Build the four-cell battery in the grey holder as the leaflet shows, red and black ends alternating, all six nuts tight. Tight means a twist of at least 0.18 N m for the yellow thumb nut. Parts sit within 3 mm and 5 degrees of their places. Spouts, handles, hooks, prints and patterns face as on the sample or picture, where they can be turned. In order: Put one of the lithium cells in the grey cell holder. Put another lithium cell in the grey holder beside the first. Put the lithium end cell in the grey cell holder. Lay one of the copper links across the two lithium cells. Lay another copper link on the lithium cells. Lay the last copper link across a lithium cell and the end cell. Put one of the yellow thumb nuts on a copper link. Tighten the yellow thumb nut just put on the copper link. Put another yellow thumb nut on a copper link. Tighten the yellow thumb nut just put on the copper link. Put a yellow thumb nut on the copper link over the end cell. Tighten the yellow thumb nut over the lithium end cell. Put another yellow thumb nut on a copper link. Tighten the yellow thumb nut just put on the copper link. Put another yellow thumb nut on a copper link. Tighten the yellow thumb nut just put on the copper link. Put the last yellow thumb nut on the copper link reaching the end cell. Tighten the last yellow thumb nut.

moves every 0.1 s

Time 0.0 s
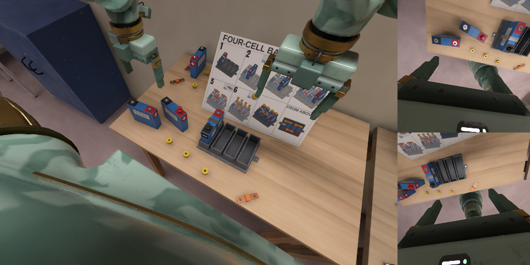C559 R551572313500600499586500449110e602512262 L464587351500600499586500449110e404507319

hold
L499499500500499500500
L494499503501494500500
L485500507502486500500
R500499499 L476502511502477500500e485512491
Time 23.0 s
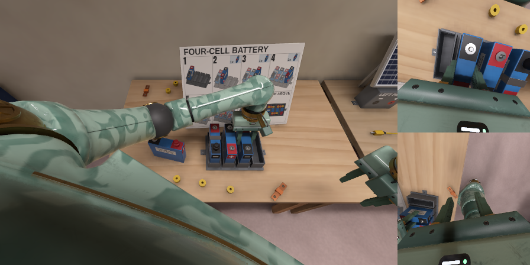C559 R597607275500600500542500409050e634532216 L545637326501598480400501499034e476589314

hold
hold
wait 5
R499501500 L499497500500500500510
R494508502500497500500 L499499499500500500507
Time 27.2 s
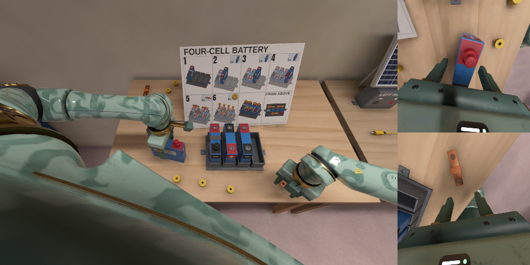C559 R576649287500600500569500428050e620557243 L475640321500600500475500403072e405572313

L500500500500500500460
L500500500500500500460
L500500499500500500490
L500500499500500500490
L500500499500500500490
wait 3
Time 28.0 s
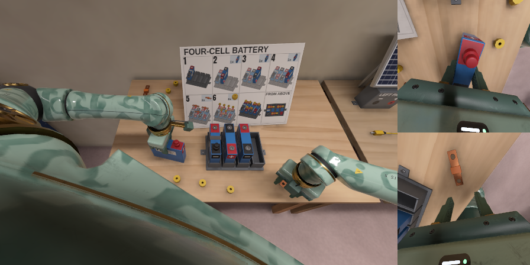C559 R576649287500600500569500428050e620557243 L475640321500600500475500403034e405572313

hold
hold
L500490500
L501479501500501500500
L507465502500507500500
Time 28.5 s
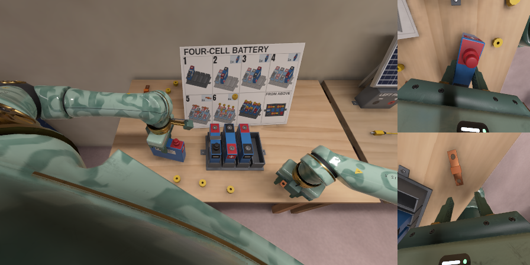C559 R576649287500600500569500428050e620557242 L476637321500600500475500403034e405570314

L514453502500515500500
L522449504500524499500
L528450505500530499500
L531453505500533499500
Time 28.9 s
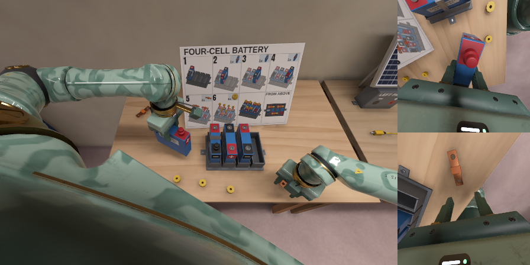C559 R576649287500600500569500428050e620557243 L483617323499600500445499416034e411566322

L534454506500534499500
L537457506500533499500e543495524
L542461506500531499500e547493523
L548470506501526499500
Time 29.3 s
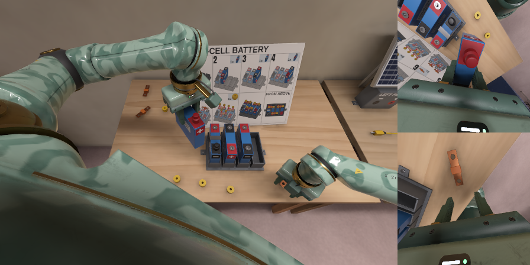C559 R576649287500600500569500428050e620557243 L499600326499600500412499452034e429563332

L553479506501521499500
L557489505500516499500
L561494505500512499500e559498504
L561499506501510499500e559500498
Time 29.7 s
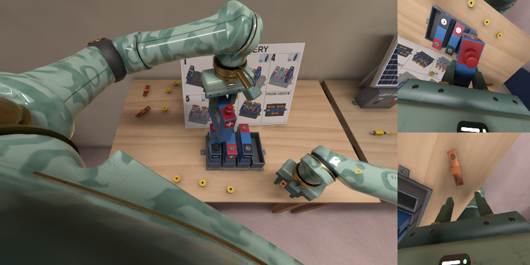C559 R576649287500600500569500428050e620557243 L523595329500600500403500477034e455561337

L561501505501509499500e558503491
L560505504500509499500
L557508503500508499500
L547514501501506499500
